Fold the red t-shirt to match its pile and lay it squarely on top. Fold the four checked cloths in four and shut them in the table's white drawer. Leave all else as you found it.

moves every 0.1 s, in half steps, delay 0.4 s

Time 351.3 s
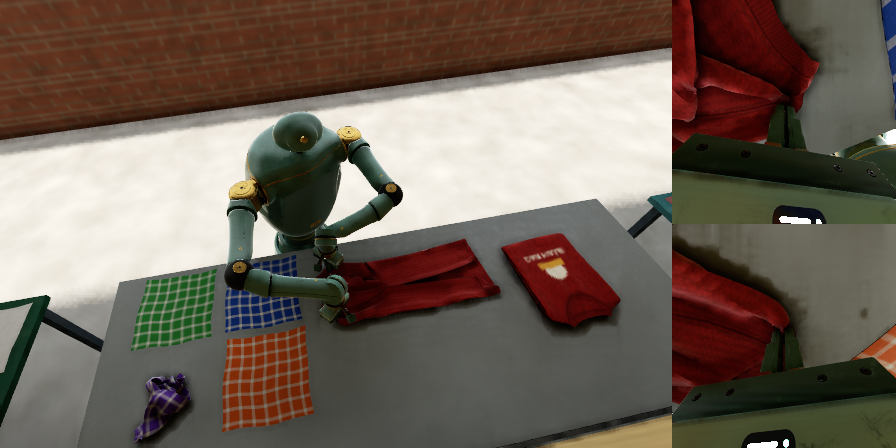C551 R488788368500600500441500419005e419716374 L481788419500600500419500559002e541724459

R504458496498510500500 L499458510502490500500
R504466498500508500500 L499466508502492500500
R504474498500506500500 L502476504500494500500
R502486500 L502486504
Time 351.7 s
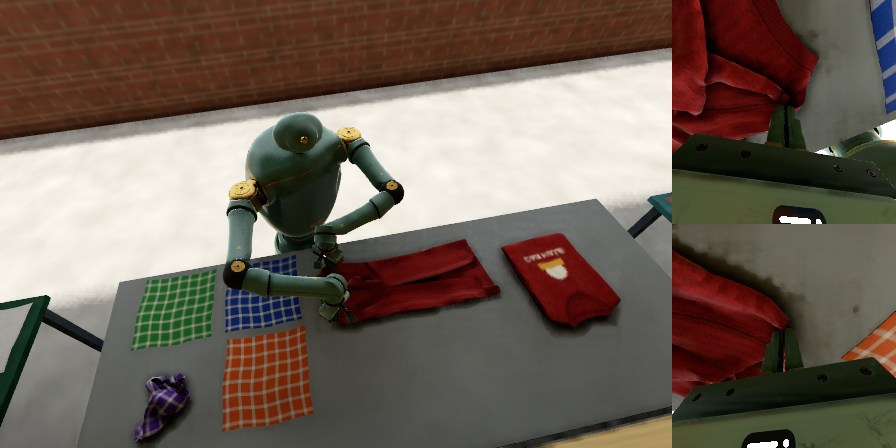C551 R488781368500600500438500421005e418713374 L481781420500600500417500556002e542718460

hold
hold
hold
hold
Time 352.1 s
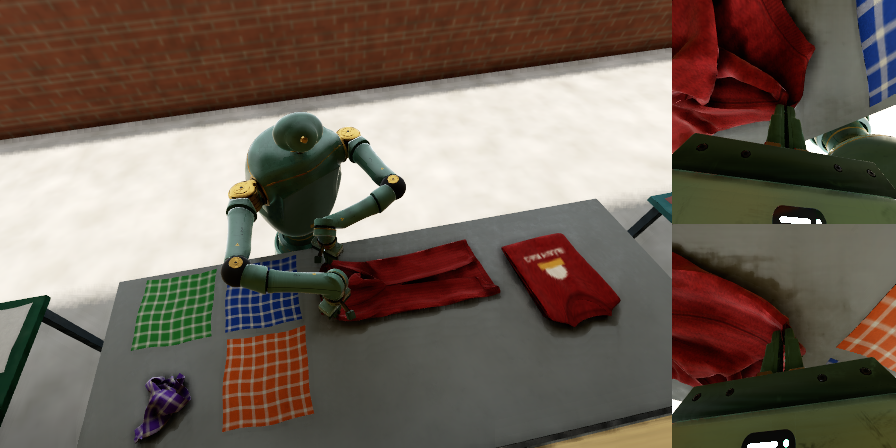C551 R489775367500600500435500424005e418710374 L482775421500600500415500552002e543713460

R500488500500506500500 L500488502500494500500
R502476498500514500500 L502476504500486500500
R508460499500524500500 L505462507500476500500
R512454499500530502500 L509454509500470500500
R518452498500532502500 L513452510502468502500
